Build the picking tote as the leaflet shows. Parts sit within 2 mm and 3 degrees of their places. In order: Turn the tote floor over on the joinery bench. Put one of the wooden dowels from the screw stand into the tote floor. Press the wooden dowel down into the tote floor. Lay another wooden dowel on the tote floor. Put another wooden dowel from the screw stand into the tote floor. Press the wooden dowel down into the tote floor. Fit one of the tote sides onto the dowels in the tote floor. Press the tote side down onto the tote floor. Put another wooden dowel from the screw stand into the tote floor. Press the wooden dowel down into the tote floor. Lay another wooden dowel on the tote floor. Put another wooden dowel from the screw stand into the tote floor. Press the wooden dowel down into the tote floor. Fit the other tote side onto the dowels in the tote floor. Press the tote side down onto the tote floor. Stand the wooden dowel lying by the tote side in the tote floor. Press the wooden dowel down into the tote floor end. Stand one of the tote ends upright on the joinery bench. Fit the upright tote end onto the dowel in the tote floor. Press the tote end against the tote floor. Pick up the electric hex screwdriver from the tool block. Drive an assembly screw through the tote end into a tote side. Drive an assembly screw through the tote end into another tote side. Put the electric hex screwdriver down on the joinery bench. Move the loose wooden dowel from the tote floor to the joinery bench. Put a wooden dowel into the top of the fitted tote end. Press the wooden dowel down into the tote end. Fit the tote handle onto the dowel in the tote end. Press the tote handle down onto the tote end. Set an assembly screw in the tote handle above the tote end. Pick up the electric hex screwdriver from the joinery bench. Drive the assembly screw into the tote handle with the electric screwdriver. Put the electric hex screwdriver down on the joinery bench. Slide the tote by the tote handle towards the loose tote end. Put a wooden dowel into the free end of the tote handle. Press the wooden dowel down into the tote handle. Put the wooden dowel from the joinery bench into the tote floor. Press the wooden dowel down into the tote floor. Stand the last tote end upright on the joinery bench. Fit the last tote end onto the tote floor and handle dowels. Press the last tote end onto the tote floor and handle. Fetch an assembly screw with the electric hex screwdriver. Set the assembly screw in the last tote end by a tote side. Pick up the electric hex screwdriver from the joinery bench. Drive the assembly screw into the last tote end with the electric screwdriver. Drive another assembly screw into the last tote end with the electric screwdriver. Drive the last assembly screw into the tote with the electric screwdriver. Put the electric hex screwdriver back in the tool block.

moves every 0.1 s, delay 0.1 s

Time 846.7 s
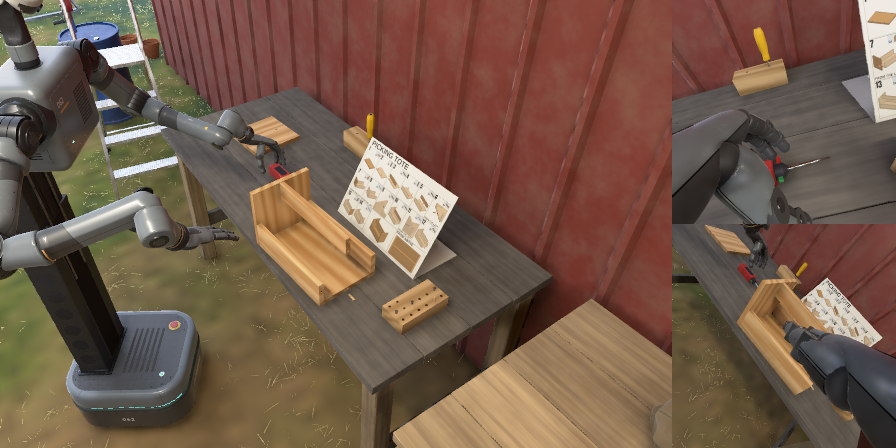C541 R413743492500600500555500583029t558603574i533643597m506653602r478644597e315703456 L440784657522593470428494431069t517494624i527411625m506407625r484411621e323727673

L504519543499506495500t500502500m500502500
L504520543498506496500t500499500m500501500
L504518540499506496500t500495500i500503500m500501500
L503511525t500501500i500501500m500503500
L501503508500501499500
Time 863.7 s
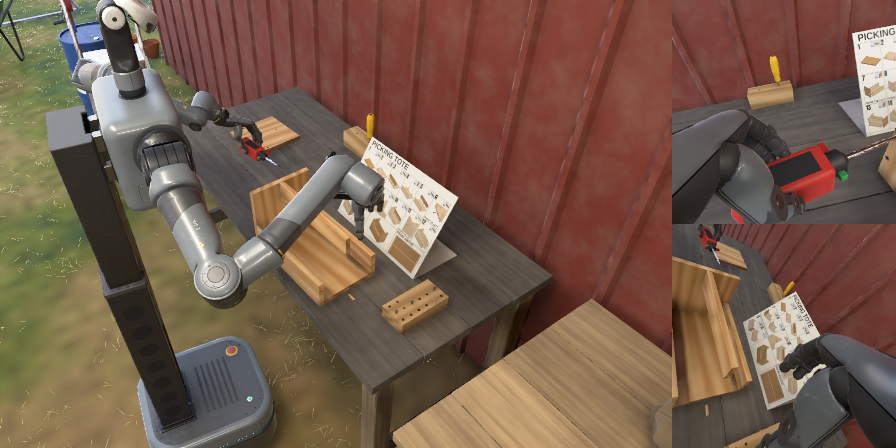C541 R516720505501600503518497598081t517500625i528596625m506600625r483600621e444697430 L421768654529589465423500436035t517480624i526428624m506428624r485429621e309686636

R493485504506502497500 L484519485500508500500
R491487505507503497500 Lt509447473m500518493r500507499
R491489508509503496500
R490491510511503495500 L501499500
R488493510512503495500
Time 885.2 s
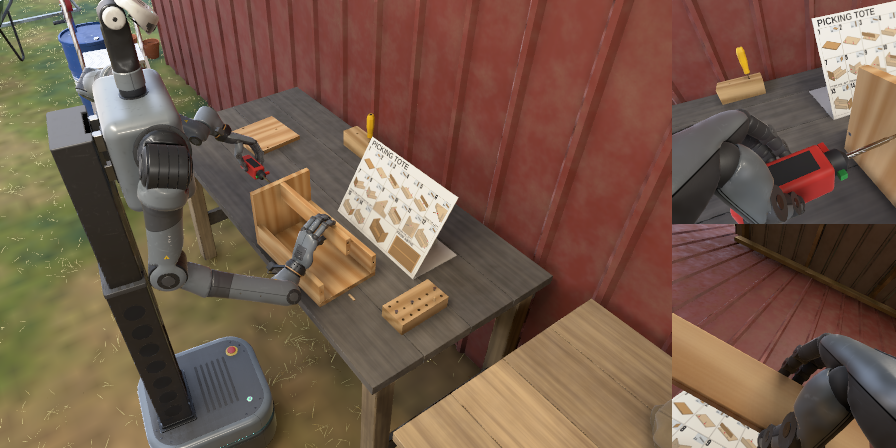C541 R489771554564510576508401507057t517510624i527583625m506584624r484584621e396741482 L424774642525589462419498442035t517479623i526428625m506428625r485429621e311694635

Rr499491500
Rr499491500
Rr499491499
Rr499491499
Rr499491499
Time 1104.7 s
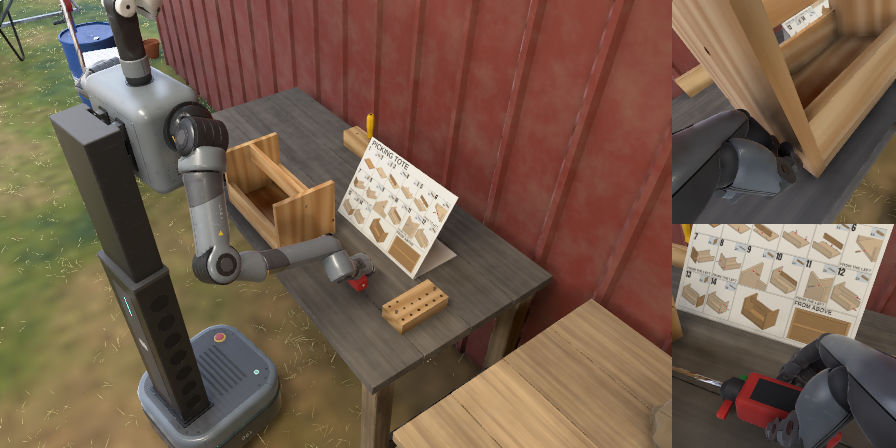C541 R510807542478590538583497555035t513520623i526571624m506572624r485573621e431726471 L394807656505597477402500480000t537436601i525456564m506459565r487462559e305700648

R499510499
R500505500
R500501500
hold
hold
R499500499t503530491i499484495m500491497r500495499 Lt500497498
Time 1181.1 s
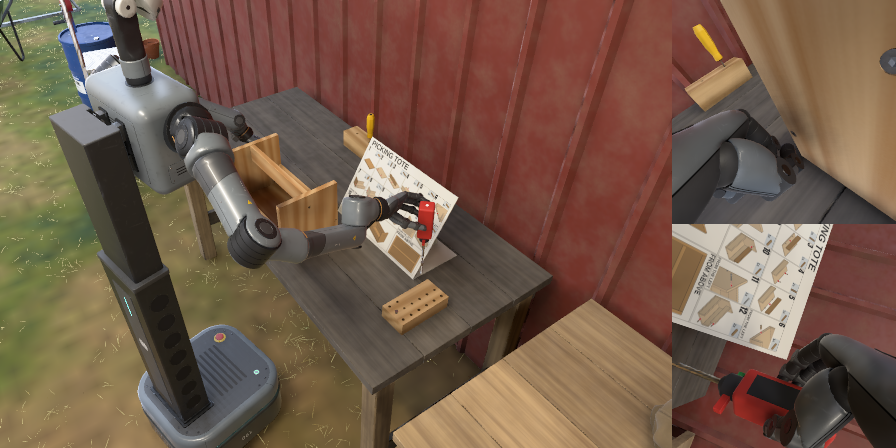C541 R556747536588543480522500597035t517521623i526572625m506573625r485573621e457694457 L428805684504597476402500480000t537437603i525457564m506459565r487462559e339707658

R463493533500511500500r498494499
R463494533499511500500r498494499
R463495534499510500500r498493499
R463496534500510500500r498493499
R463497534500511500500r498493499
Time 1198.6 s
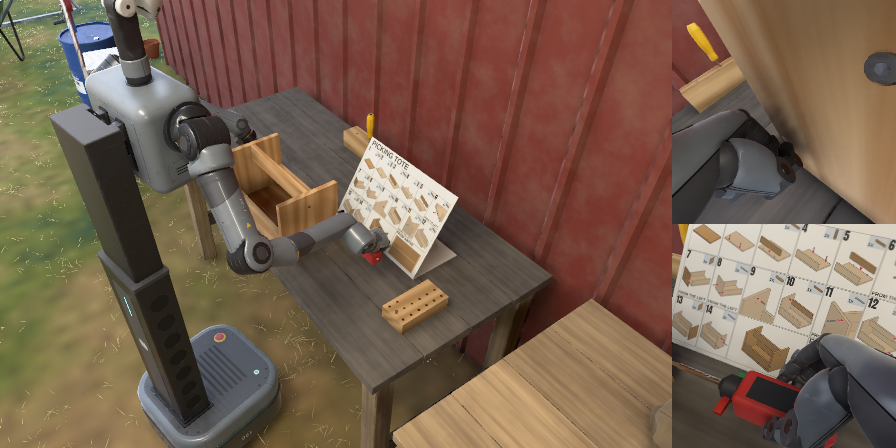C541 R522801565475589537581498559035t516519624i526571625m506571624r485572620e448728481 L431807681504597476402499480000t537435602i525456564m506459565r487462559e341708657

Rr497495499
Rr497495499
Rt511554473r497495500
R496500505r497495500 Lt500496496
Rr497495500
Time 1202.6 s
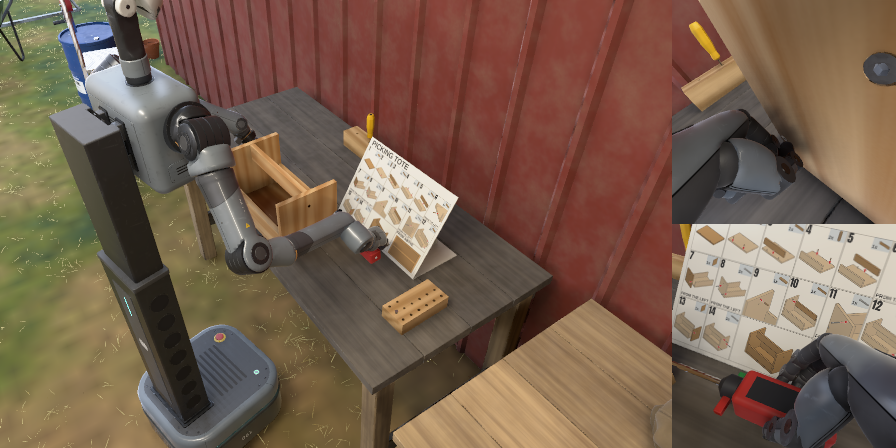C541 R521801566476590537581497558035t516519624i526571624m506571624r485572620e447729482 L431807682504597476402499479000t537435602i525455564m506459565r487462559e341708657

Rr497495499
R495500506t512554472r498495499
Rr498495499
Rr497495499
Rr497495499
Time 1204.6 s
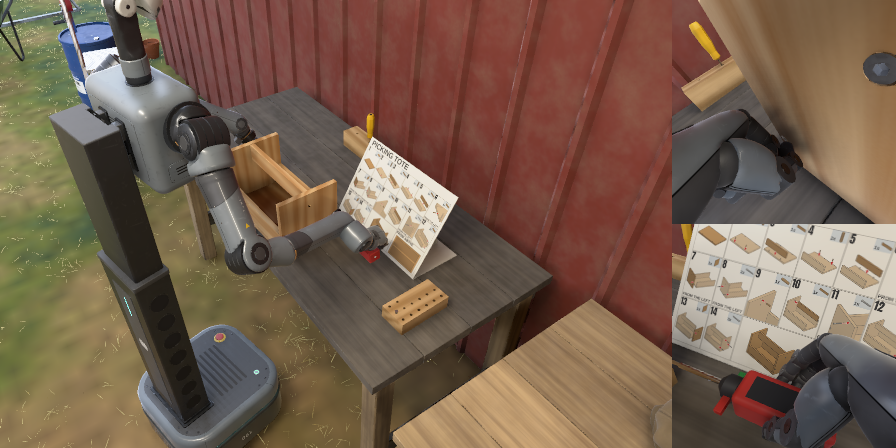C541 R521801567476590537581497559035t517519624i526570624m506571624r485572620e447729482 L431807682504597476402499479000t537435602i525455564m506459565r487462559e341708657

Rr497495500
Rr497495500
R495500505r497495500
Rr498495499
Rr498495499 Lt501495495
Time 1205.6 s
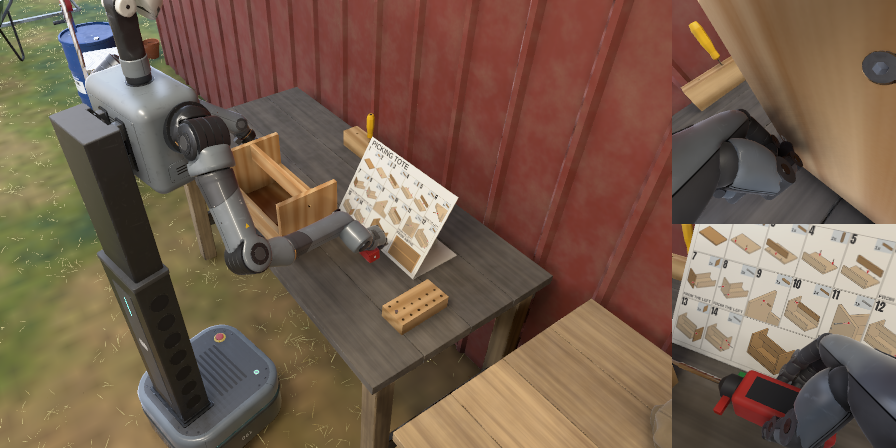C541 R520801567476590538581497559035t517519624i526570624m506571624r485571620e447729482 L431807682504597476402499479000t537435601i525455564m506459565r487462559e341708657

Rr497496500
R495500505r498495499
Rr498495499
Rr498495499
R496499506500498503500r498495499
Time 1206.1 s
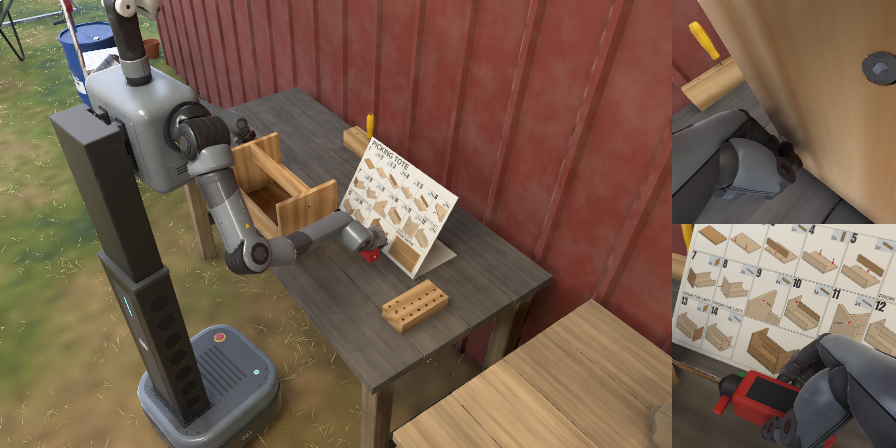C541 R520801567476590537581497559035t517519624i526570624m506571624r485571620e447729482 L431807682504597476402499479000t537435601i525455564m506459565r487462559e341708657

R497499507i498470489r497495499
R498499508499497503500r497496500
R498500508499497503500r497496500
Rr497496499
R495500506t511554472r498495499
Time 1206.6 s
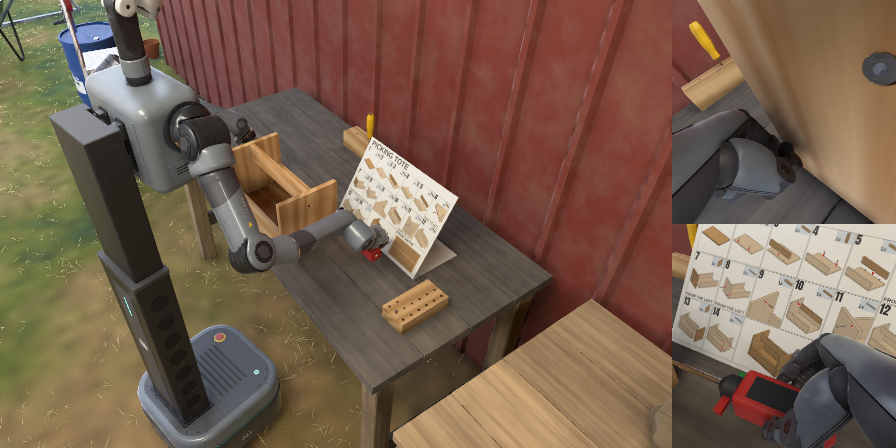C541 R521801568475590536579498561035t517519624i526570624m506571624r485572620e449728483 L431807682504597476402499479000t537435601i525455564m506459565r487462559e341708657

Rr498495499
Rr497496500
Rr497496500
Rr497495499
R494500506r497495499
Rr497495499
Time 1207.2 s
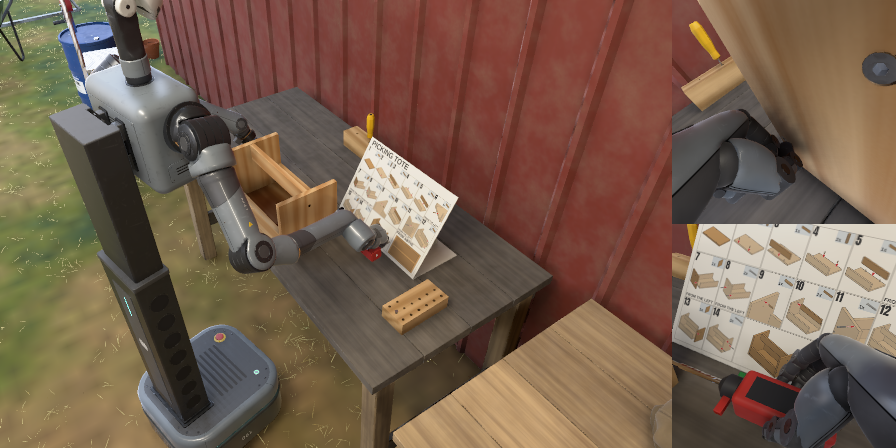C541 R521801568475590536579497561035t517519624i526570624m506571624r485572620e449728483 L431807682504597476402499479000t537435601i525455564m506459565r487462559e341708657

Rr497495500
Rr497495500
Rr497495499
Rr498495499
Rr498495499
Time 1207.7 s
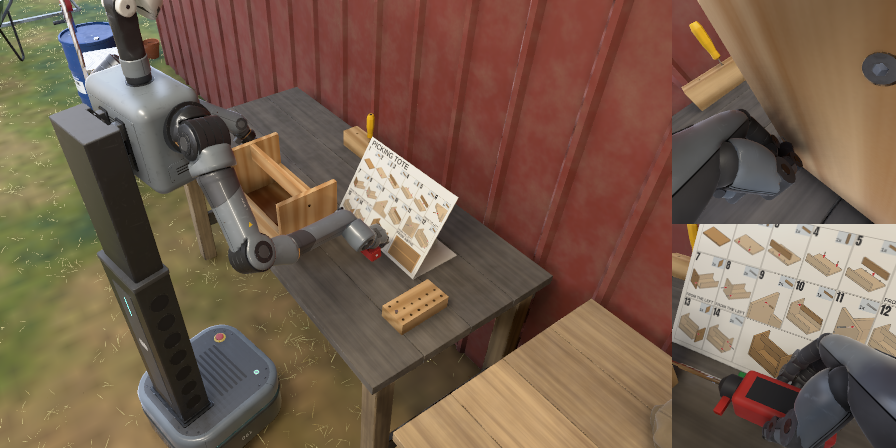C541 R521800568475590536579497561035t517519624i526570624m506571624r485572620e449728483 L431807682504597476402499479000t537435601i525455564m506459565r487462559e341708657

R494500506r497495500
Rr497495500
Rr497495499
Rr498495499
Rr498495499
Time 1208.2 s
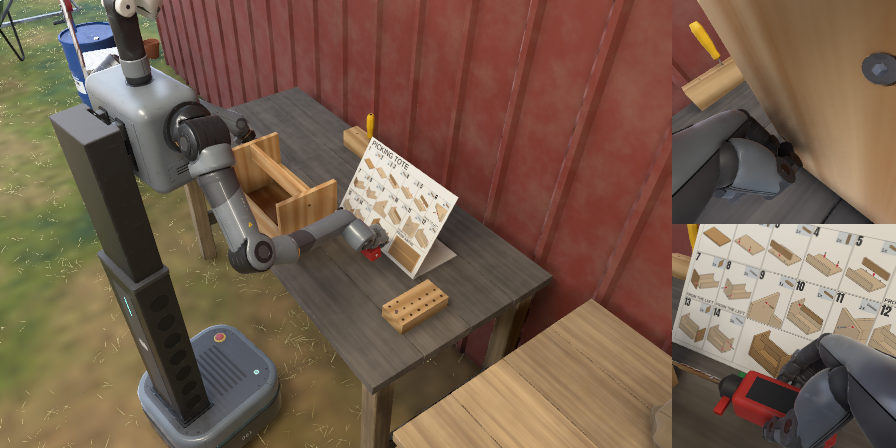C541 R521800568475590536579497561035t517519624i526570624m506571624r485572620e449728483 L431807682504597476402499479000t537435601i525455564m506459565r487462559e341708657

R494500506r497495499
Rr497495499
Rr497495499
Rr497495500
Rr497495500
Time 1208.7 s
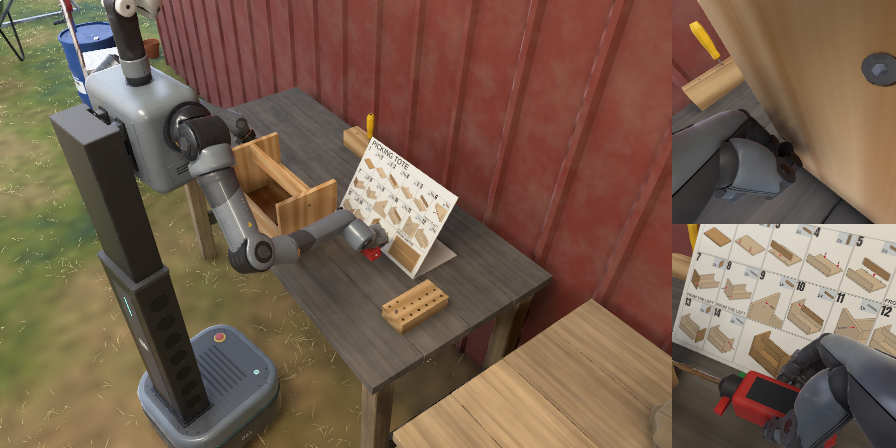C541 R521800569475590536579497561035t517519624i526570624m506571624r485572620e449728483 L431807682504597476402499479000t537435601i525455564m506459565r487462559e341708657

Rr497495500
Rr498495499 Lt502495496
R495500506r498495499
Rr498495499
R494500506r497495499
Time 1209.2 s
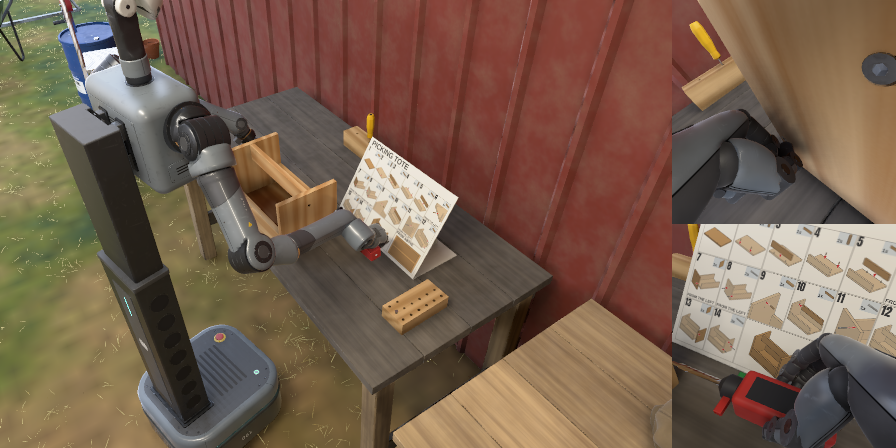C541 R521800569475590536579497561035t517519624i526570624m506571624r485572620e449729483 L431807682504597476402499479000t537435601i525455564m506459565r487462559e341708657

Rr497495499
Rr497495499
Rr497495500
Rr497495500
Rr497495500
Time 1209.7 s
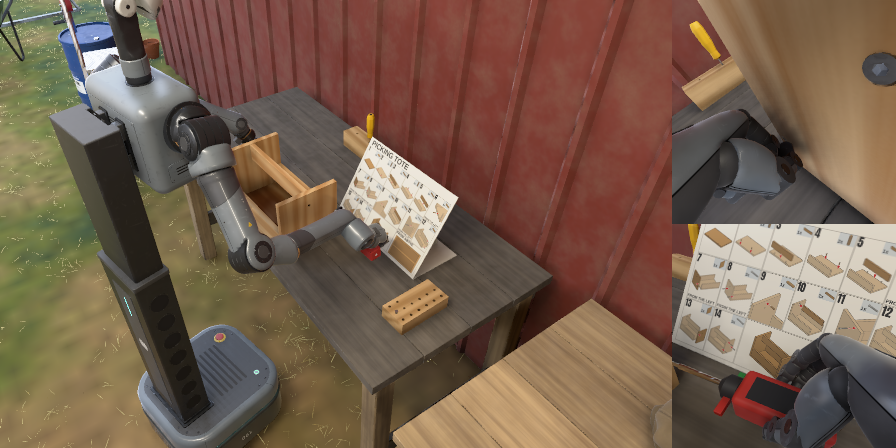C541 R521800569475590537579497561035t516519624i526570624m506571624r485572620e449729483 L431807682504597476402499479000t537435601i525455564m506459565r487462559e341708657

Rr497495499
R495501505499499504500r498495499
Rr497495499
R495500505r497495499
Rr497495499
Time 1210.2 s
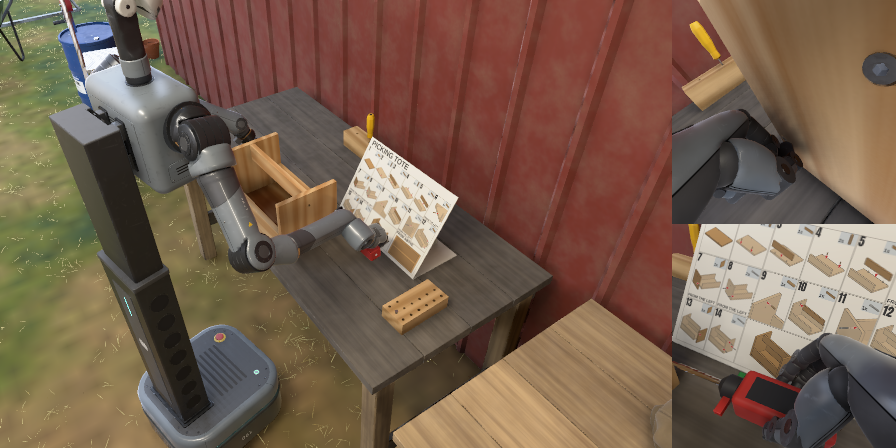C541 R521801569475590536579497561035t516519624i526570624m506571624r485572620e449729483 L431807682504597476402499479000t537435601i525455564m506459565r487462559e341708657

Rr497495500
Rr497495500
Rr497495500 Lt502495495
Rr497495499
Rr498495499
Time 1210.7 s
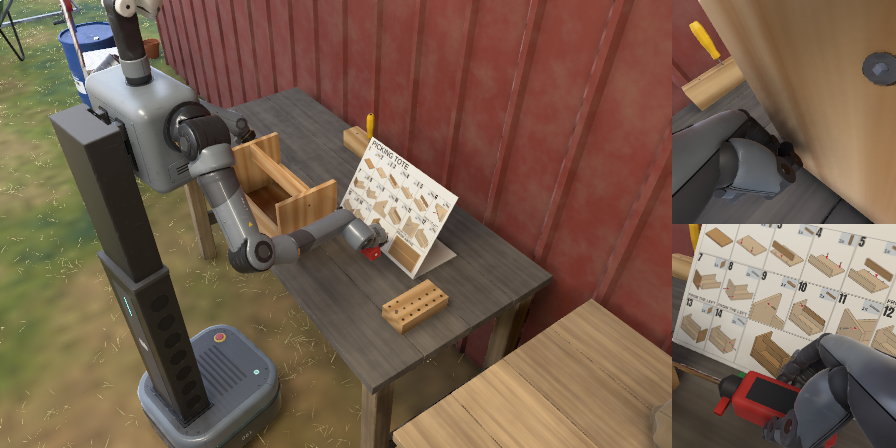C541 R521800569475590536579497561035t516519624i526570624m506571624r485572620e449729483 L431807682504597476402499479000t537435601i525455564m506459565r487462559e341708657

Rt513555471r497495499
Rr497495499 Lt501495496
Rr497495499
Rr497495500
Rr497495500
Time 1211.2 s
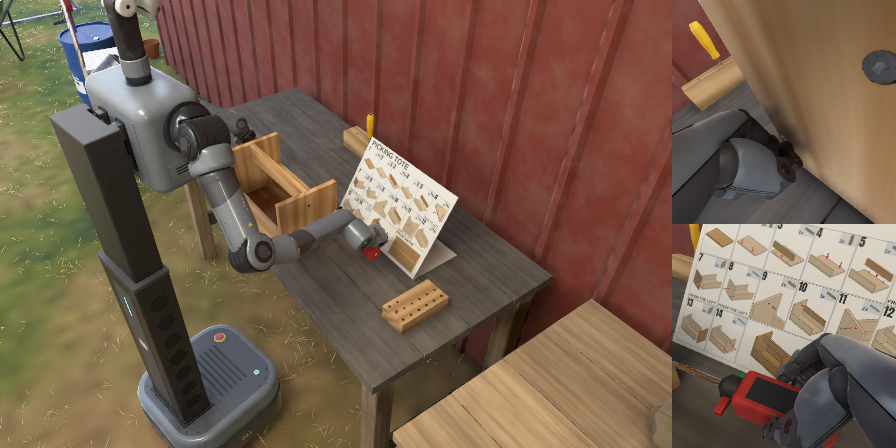C541 R521800569475590536579497561035t517519624i526570624m506571624r485572620e449729483 L431807682504597476402499479000t537435601i525455564m506459565r487462559e341708657

Rr497495500
Rr497495499
Rr498495499
Rr498495499
Rr497495499
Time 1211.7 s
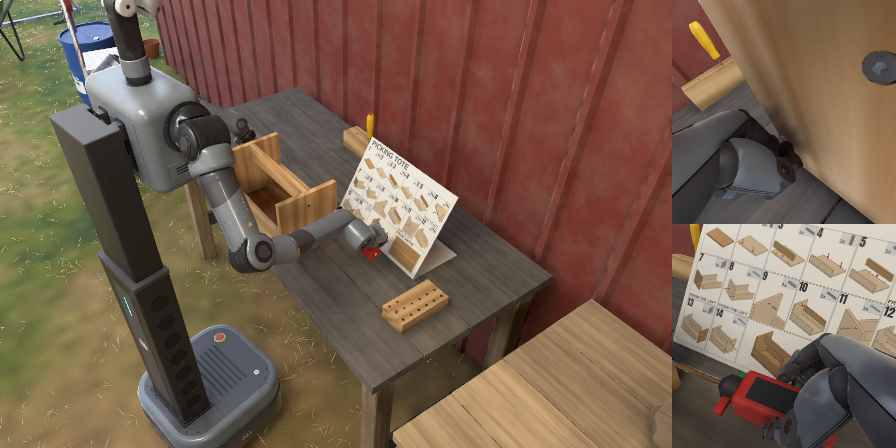C541 R521800569475590536579497562035t517519624i526570624m506571624r485572620e449729483 L431807682504597476402499479000t537435601i525455564m506459565r487462559e341708657

Rr497495499
Rr497495500
Rr497495500
R496500504r497495500
Rr498495499
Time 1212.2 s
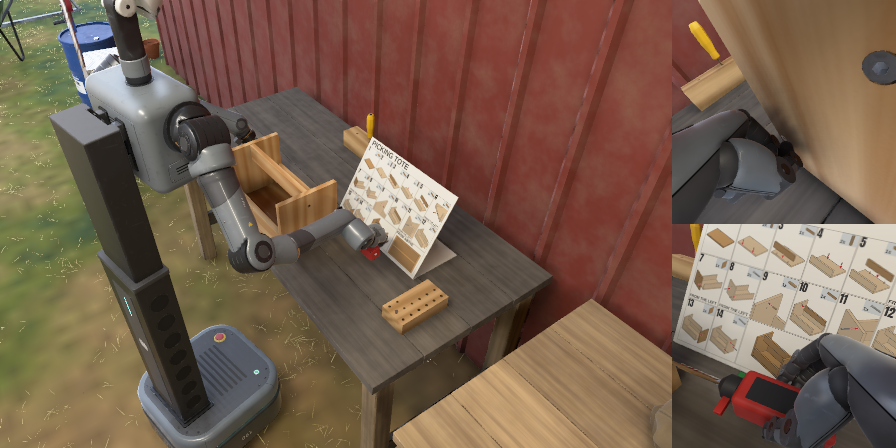C541 R521800569475590536579497562035t517519624i526570624m506571624r485572620e449729483 L431807682504597476402499479000t537435601i525455564m506459565r487462559e341708657

Rr498495499
Rr498495499
Rr497495499
Rr497495499
Rr497495500
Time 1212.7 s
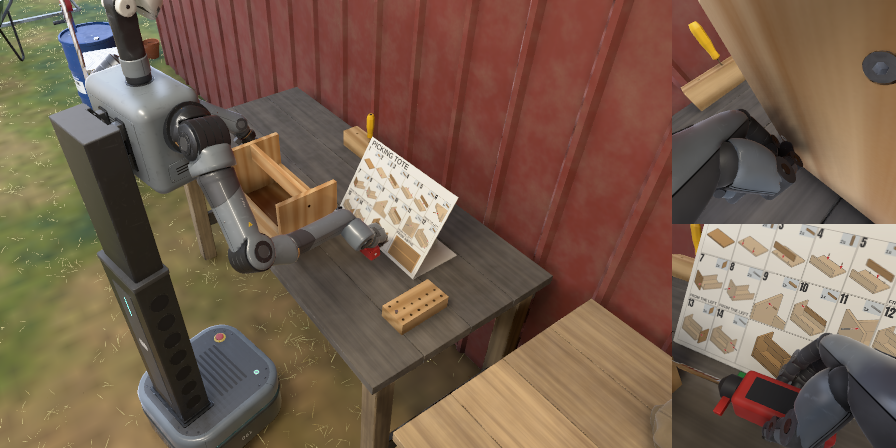C541 R521800569475590537579497562036t517519624i526570624m506571624r485572620e449729483 L431807682504597476402499479000t537435601i525455564m506459565r487462559e341708657

Rr497495500
Rr497495500 Lt501495497
Rr498495499
Rr498495499
Rr498495499
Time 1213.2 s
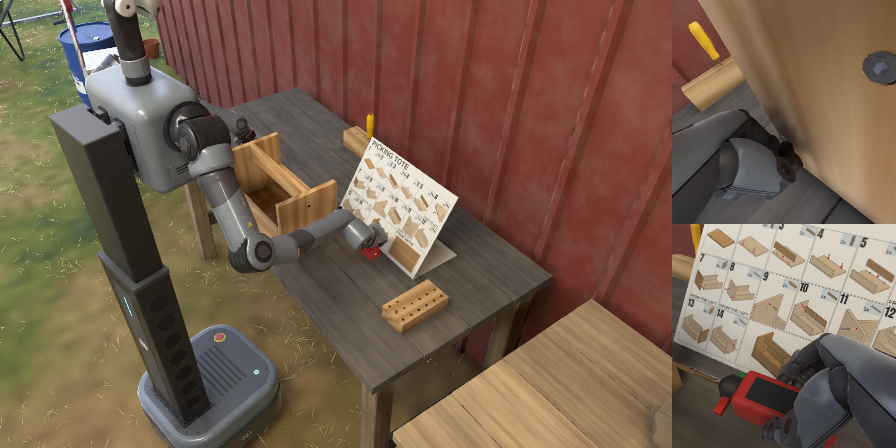C541 R521800570475590537579497562036t517519624i526570624m506571624r485572620e449729483 L431807682504597476402499479000t537435602i525455564m506459565r487462559e341708657

Rr497495499 Lt500495496
Rr497495499
Rr497495499
Rr497495499
Rr497495500
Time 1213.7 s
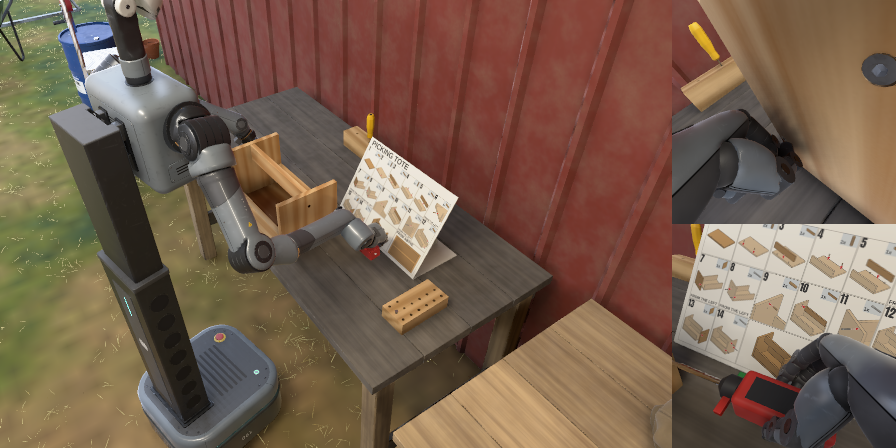C541 R520800570475590537579497562036t517519624i526570624m506571624r485572620e449729483 L431807682504597476402499479000t537435602i525455564m506459565r487462559e341708657

Rt512555471r497495500
Rm500486496r497495500 Lt501496496
Rr497495499
Rr498495499
Rr498495499
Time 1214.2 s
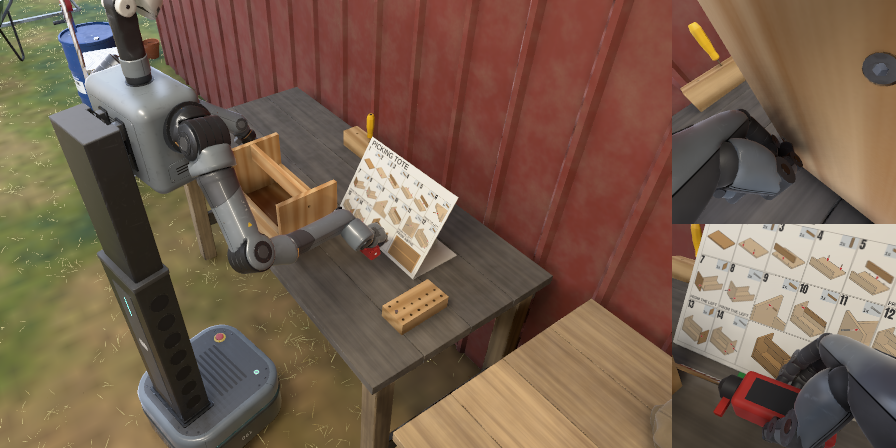C541 R521800570476590537579496562036t516518624i526570624m506571623r485572620e449729483 L431807682504597476402499479000t537435601i525455564m506459565r487462559e341708657

R496501503r497495499
R495501504r497495500
Rt513555471m499486497r497495500
R495500505r497495500
R494501505r497495499
R494501506r498495499 Lt501495496
Rr498495499
Rr497495499
Rr497495499
Rr497495500
Rr497495500
Rr497495500 Li500501500
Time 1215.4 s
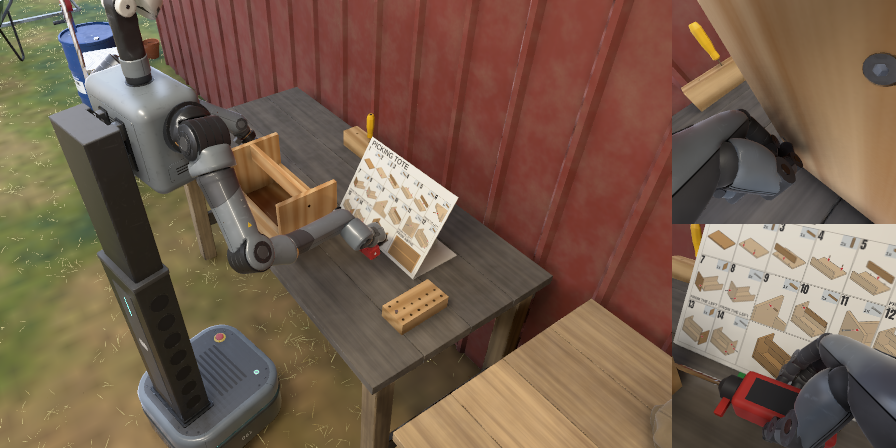C541 R520800570476590537579496561036t516519624i526570624m506571623r485572620e448729483 L431807682504597476402499479000t537436601i525456564m506459565r487462559e341708657

Rt514555471r497495499 Lt501495495
Rr498495499
Rr498495499
Rr497495500
Rr497495500
R497500502r497495499 Lt501494496
R499500500r498495499
R501500498r498495499
R503500497r497495500
R502500496499500502500r497495500
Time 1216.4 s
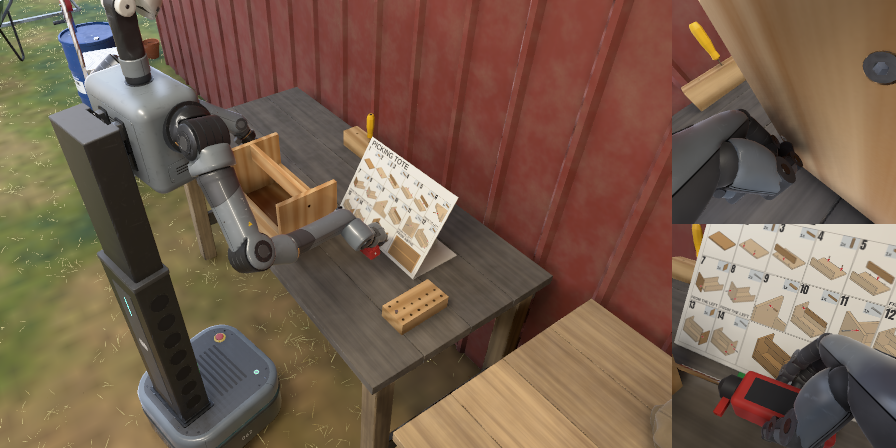C541 R521800570475589537578496562036t517518624i526570624m506571623r485572620e449729483 L431807682505597476402499479000t537435601i525456564m506459565r487462559e341708657

R501500496501501500500r497495500
R500499496501501500500r498495499
R500499497501501500500r498495499 L503499497
R500499497501501499500r498495499
R500499498502501498500r498495499 L502499497
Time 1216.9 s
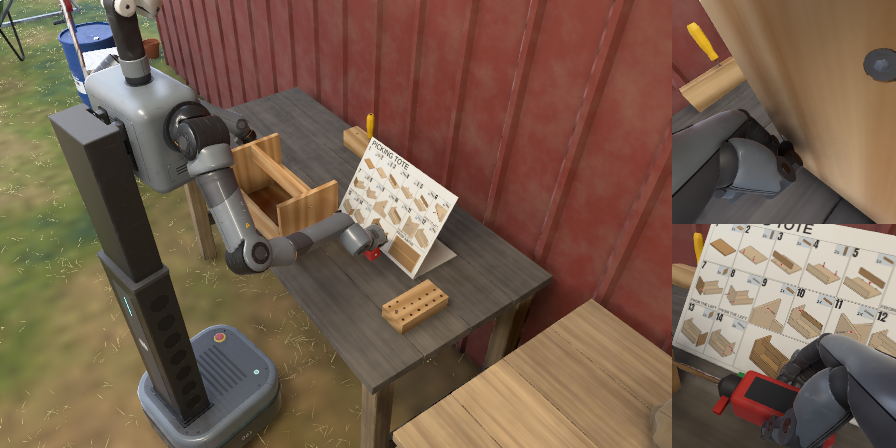C541 R521800568480589541578489561035t519519624i526570624m506571624r485571620e448728481 L431807681504597476402499480000t538435601i525455564m506459565r487462559e342708657

R500499498503501497500r498495499
R500500498502501497500r498495499 Lt500496496
R501499498501501499500t509554471r498495499 L501499498
R502499498r498495499
R503499497r498495499
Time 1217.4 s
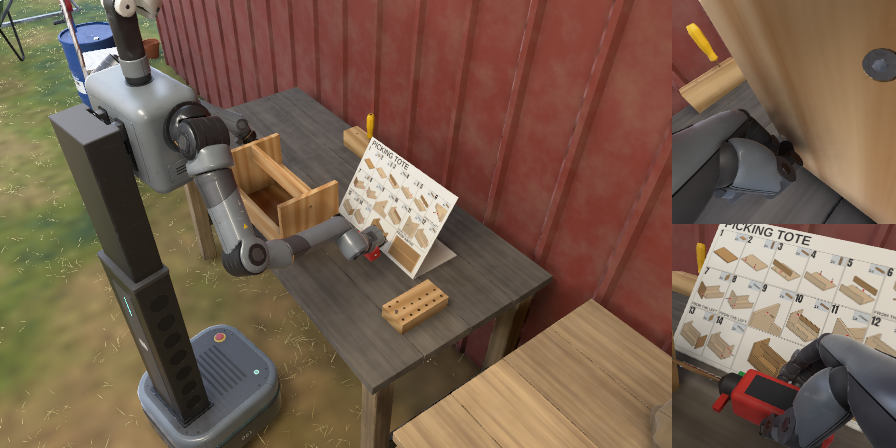C541 R521800568486588545577482561035t520520624i526571625m506571625r485571620e446728480 L432807681504597476402499480000t538435601i525455564m506459565r487462559e342708657

R503499496r498495499
R504499496r498495499 Lt499497497
R505499495i497468488r498495499 Lt499497498
R506499493t508553472r498495499
R508499490t507553472r498495499 Lt500501501
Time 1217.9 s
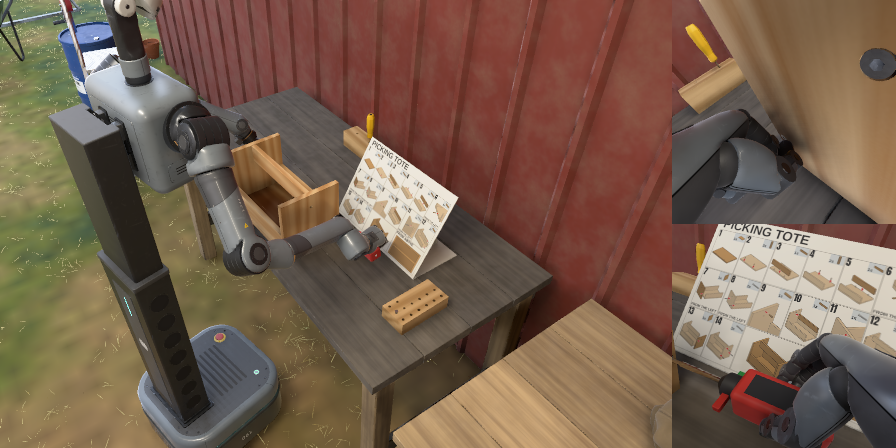C541 R521800567485588545577482561035t521520623i526572625m506571625r485571621e447727479 L432807681505597476402500480000t538435600i525455564m506459565r487462559e342708657

R507499491i497467487r498495499 Lt500502501
R504499493500501500500r498495499
R502498496t504552473r498495499 Lt499500500i500501500
R500499498501500499500m500485495r498495499
R500499500r498495499
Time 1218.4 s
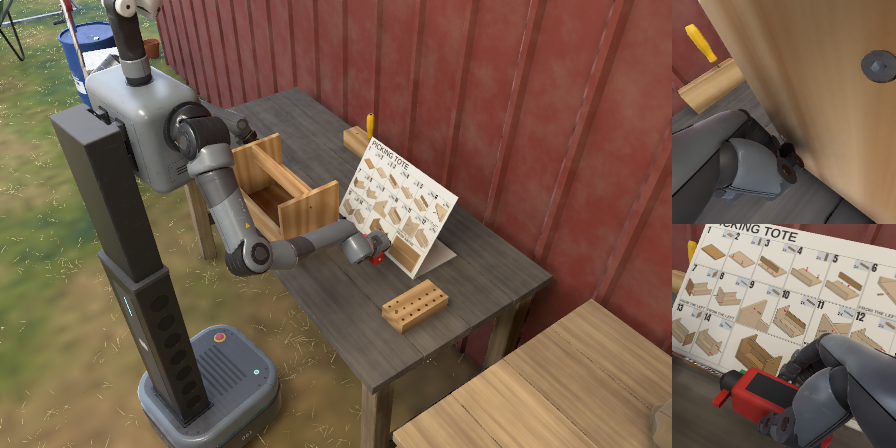C541 R524800563486588546578481560035t522521623i526573625m506571625r485570621e448726478 L432807681504597476402500480000t537437602i525456564m506459565r487462559e342708657

Rt504552473r498495499
Rr498495499
Rt504552473r498495499 Li500501500
R498495494r498494499
R497488484t504552473r498494499 Lt500498500i500501500
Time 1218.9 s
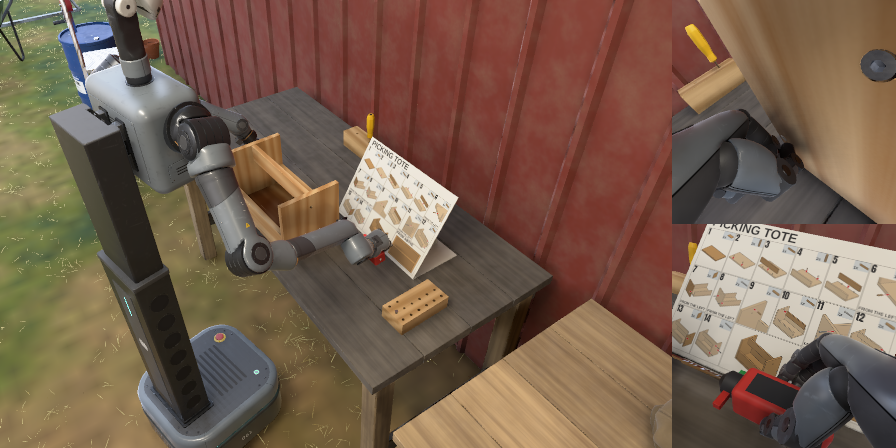C541 R524800563486588546578481560035t521521623i526573625m506572625r485571621e448726478 L432807681504597476402499480000t537437602i525457564m506459565r487462559e342708657

R497487483r498494498 Li500501500
R498492491r498493498 Lt500498499
Rr498493498 Li500501500
Rt505552473r498494498
Rm500484494r498493498
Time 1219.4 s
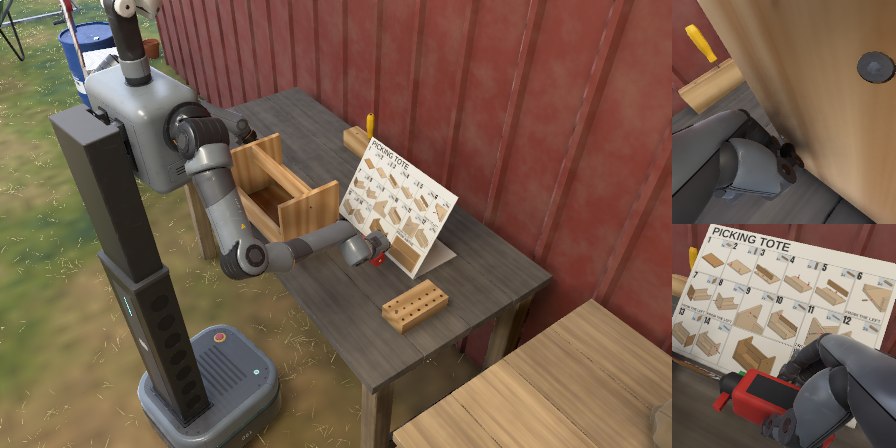C541 R524797558486588546578481560035t519521623i526572625m506572625r485571621e446723473 L432807681504597476402500480000t538437603i525457564m506459565r487462559e342708657

Rr498494498
Rr498494499 L499496500
Rt505551474m500483494r498493499 L494479501502503500500e487483509
Rr498493498 L488460502504507500500e476470514
Rr498493498 L485451504505508500500e472466513
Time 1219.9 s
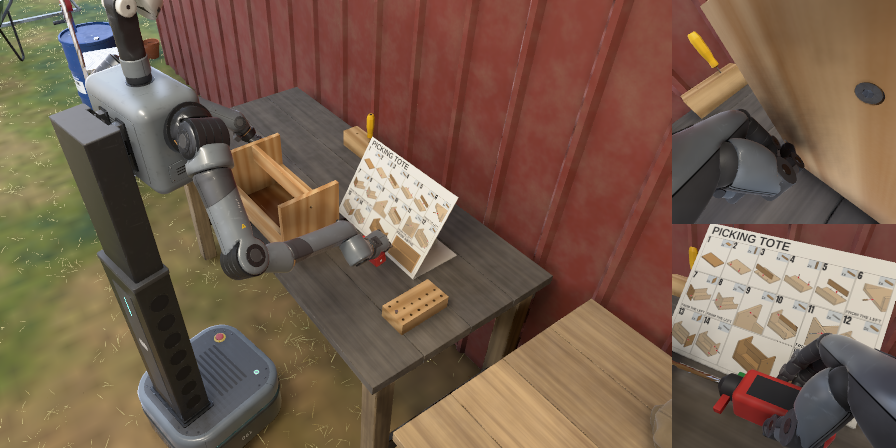C541 R524797558486588546578481560035t517521623i526572625m506573625r485573621e447723473 L430801681504598478401500483000t538437603i525457564m506459565r487462559e339706659

Rr498492498 L484451503505508500500e473467509
Rr498493498 L485451503505508500500e475467507
Rr498493498 L486451503505508500500
Rr498493498 L486451503505508500500
Rt507551474r498493499 L485451503504508500500
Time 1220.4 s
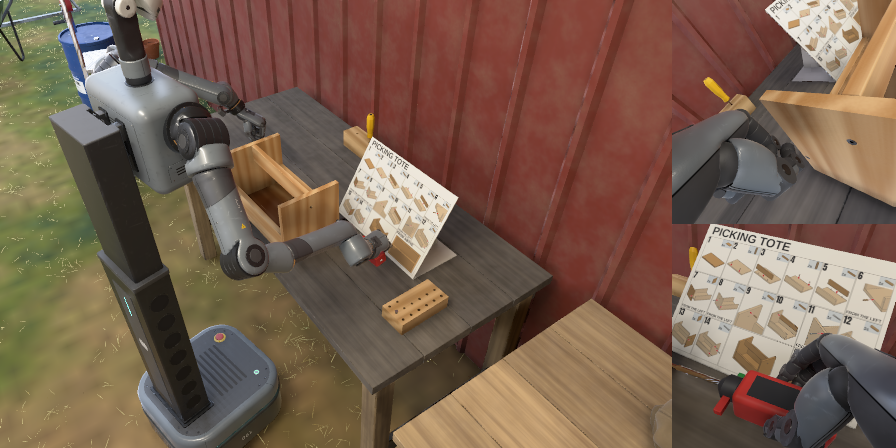C541 R524797558486588546578481560035t516521623i526572625m506573625r485573621e447723473 L422774683501599489400501498000t538437603i525457564m506459565r487462559e325687663

Rr498493499 L485451503504508500500
Rr498493499 L486450503505508500500
Rr498493498 L486451503505508501500
Rr498493498 L487454503504508501500
Rr498493498 L492471502502505500500
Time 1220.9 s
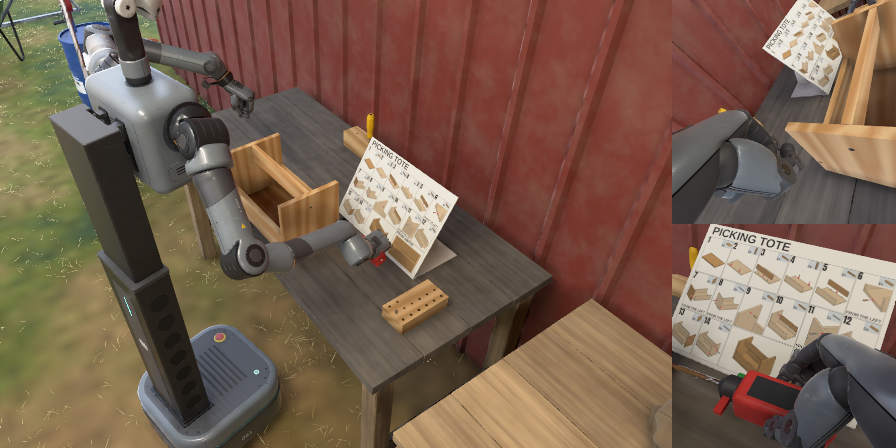C541 R524797558486588546578481560035t516521623i526572625m506573625r485574621e447723473 L414748685500600499401500513000t538437603i525457564m506459565r487462559e314670661

Rr498493499
Rr498493499
Rr498493499
Rt508551474r498493498
Rr498493498
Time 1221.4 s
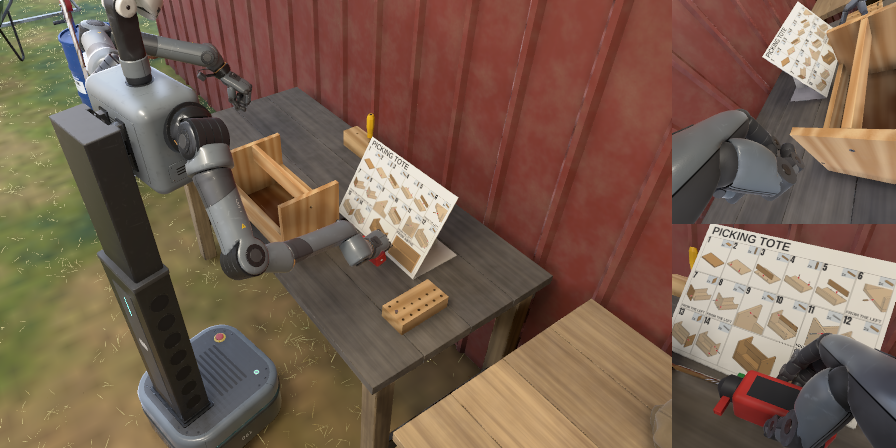C541 R524797558486588546578481560035t516521623i526572625m506573625r485574621e446723473 L413743685500600500401500516000t538437603i525457564m506459565r487462559e312666660

Rr498493498 B498500495
Rr498493499 B492500482
R499499498r498494499 L500499499 B483501463
Rm500482493r498493499 B476501446
Rr498493499 L499497495 B473502439
